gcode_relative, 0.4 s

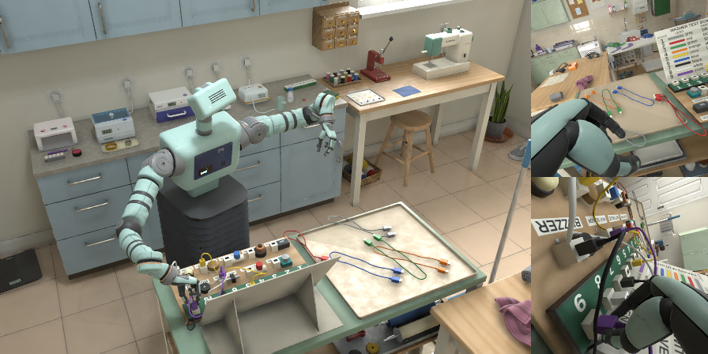R 639 -427 68, 44 -7 -89, 23 97 4, 7, tips 11 25 105, 13 50 107, 5 38 52. L 426 330 245, 0 -50 -87, -100 0 0, 16, tips 12 -20 105, 13 -59 105, 5 -37 62. Base. Camera 1728 -954 1320, -66 51 -55, 62 79 -2

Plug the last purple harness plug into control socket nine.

T1 G91 G1 X0.0 Y0.0 Z0.0 A0.0 B0.0 C0.0 S12.6
T1 M100 (thumb) -0.4 -15.7 2.3
T1 M100 (index) -1.7 21.0 2.6
T1 M100 (middle) 0.0 -2.0 7.1
